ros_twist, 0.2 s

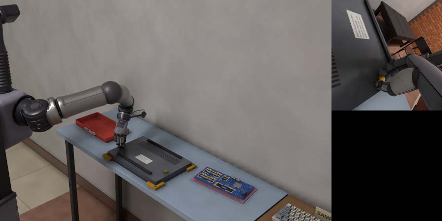R 441 -265 42, 1 0 -100, -97 -26 -1, 10, tips 13 28 104, 19 51 105, 5 50 105, -8 34 50. Base. Camera -872 -1253 991, 78 46 -43, 51 -86 3

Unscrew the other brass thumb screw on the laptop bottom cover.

twist: {linear: {x: -0.001, y: 0.002, z: 0.001}, angular: {x: 0.01, y: 0.00, z: 2.22}}
gripper: {position: 0.000}
thumb: {thumb_x: 0.000, thumb_y: 0.016, thumb_z: -0.007}
index: {index_x: 0.000, index_y: 0.000, index_z: 0.000}
middle: {middle_x: 0.000, middle_y: -0.005, middle_z: -0.003}
ring: {ring_x: 0.000, ring_y: 0.005, ring_z: -0.005}
cmd_vel: {linear: {x: 0.000, y: 0.000}, angular: {z: 0.00}}
